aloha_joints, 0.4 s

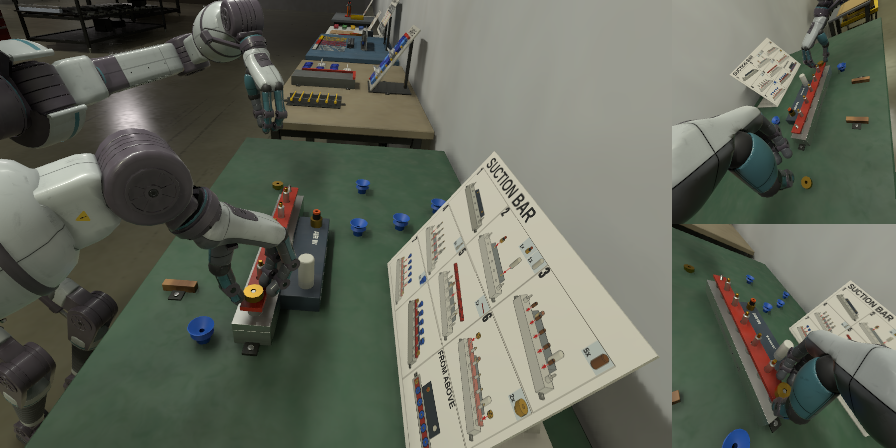R joints 125 40 -77 94 88 -65 1, 828 -67 93, 0 -1 -100, 61 79 0, 30, tips 22 32 153, 34 81 155, 9 83 154. L joints 149 85 -90 120 98 -72 7, 613 388 185, 0 1 -100, -87 49 0, 18, tips 21 -39 153, 34 -77 155, 9 -77 154. Torso joints 273. Base. Camera 1069 -444 497, -25 80 -54, 94 33 5
[2.607, 1.488, -1.572, 2.098, 1.718, -1.259, 0.129, 0.15, 0.021, -0.039, 0.153, 0.034, -0.077, 0.155, 0.009, -0.077, 0.154, 2.174, 0.705, -1.340, 1.643, 1.542, -1.139, 0.020, 0.25, 0.022, 0.032, 0.153, 0.034, 0.081, 0.155, 0.009, 0.083, 0.154, 0.273, 0.000, 0.000, 0.000]

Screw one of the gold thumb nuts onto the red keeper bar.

[2.609, 1.487, -1.570, 2.097, 1.719, -1.261, 0.129, 0.16, 0.021, -0.038, 0.153, 0.033, -0.077, 0.155, 0.009, -0.077, 0.154, 2.174, 0.708, -1.340, 1.616, 1.611, -1.140, -0.105, 0.20, 0.022, 0.030, 0.153, 0.034, 0.073, 0.155, 0.009, 0.075, 0.155, 0.272, 0.000, 0.000, 0.000]
